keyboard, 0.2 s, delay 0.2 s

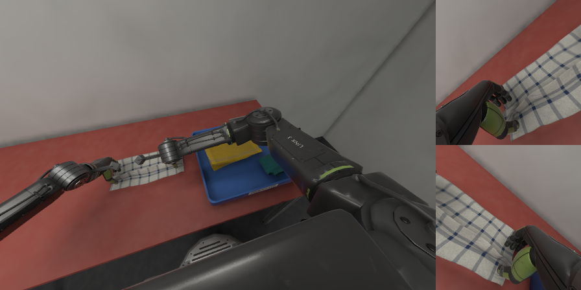R -195 575 367, -1 100 -1, -31 0 95, 43, tips 15 16 124, 21 74 126, 4 75 125, -13 79 122, -29 77 110. L -429 575 292, -1 100 -2, 30 -1 -95, 45, tips 15 -16 124, 21 -75 126, 4 -77 125, -13 -77 122, -28 -80 110. Base. Camera 607, 0 78 62, 100 0 0

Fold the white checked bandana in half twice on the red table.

R> d1 s4 z7 L> d2 s3 z5
